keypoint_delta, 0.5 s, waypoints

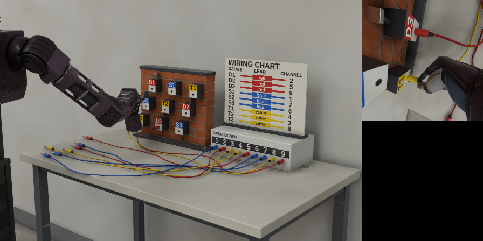R -193 498 2154, -20 35 91, 32 90 -28, 0, tips 8 31 104, 14 44 106, 5 38 53, -9 35 48, -18 34 43. Base. Camera 561, 0 22 98, 100 0 0

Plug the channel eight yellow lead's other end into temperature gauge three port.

R497501497502499502502499502t504496500i499506499m500499506r500499505l501499505 B500500500
